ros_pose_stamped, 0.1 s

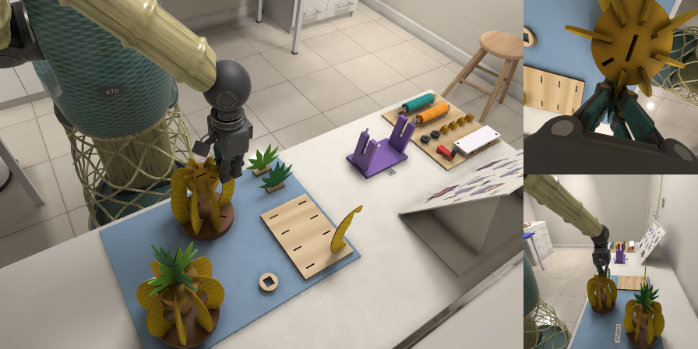R 541 205 139, 0 0 -100, -99 -17 0, 2. Camera 1047 52 760, -59 27 -76, 36 93 5
pose: {position: {x: 0.5411, y: 0.2055, z: 0.1394}, orientation: {x: -0.765, y: 0.644, z: 0.000, w: 0.002}}
gripper: {position: 0.0023}

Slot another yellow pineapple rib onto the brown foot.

pose: {position: {x: 0.5413, y: 0.2054, z: 0.1392}, orientation: {x: -0.765, y: 0.644, z: 0.000, w: 0.002}}
gripper: {position: 0.0123}
